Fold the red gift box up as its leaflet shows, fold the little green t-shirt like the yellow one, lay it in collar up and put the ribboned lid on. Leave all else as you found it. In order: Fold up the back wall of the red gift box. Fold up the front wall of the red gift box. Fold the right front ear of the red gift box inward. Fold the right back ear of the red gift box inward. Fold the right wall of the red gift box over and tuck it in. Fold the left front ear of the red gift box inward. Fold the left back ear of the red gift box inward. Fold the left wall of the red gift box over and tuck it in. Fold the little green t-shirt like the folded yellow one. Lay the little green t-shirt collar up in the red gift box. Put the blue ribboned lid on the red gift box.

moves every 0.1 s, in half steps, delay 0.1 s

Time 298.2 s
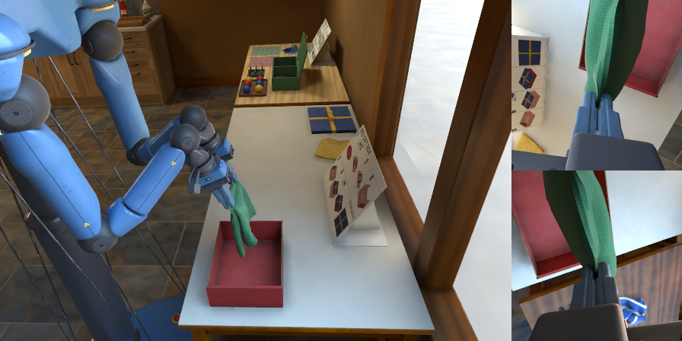C534 R470661449539592499592461497005e389652417 L471661478539592499408539503005e392652514

hold
hold
hold
hold
hold
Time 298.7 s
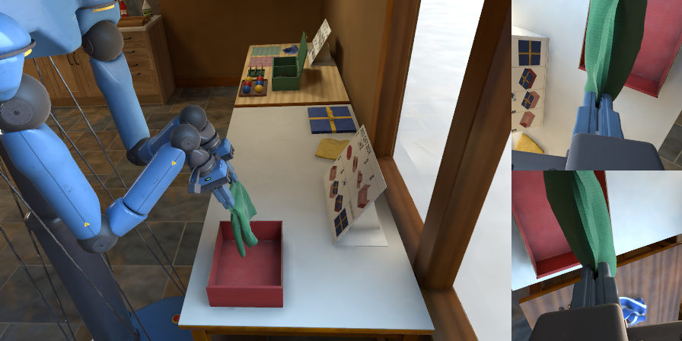C534 R470661449539592499592461497005e389652417 L471661478539592499408539503005e392652514

hold
hold
R494506498500500503500 L495506496500500503500
R490514494500502506500 L491514492500500506500
R488518490500502506500 L489518491499502507500
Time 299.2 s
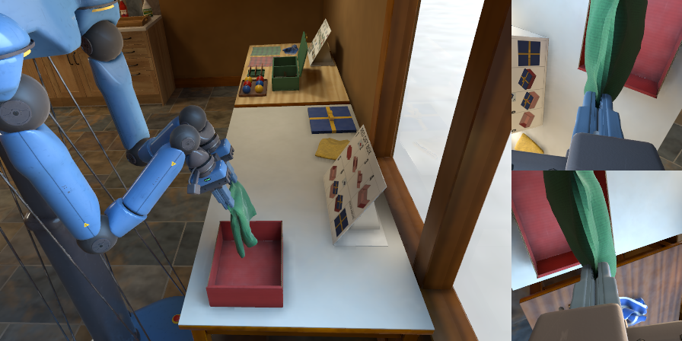C534 R469662449538592499592462497005e389652416 L470662477538592499408538504005e392652514

R489518488500502506500 L489518491499502507500
R488518490499502507500 L491518492500500506500
R488518493499500507500 L490518494499500507500
R491520495499500507500 L490518494499502507500
R491520495501502508500 L491520495501502508500
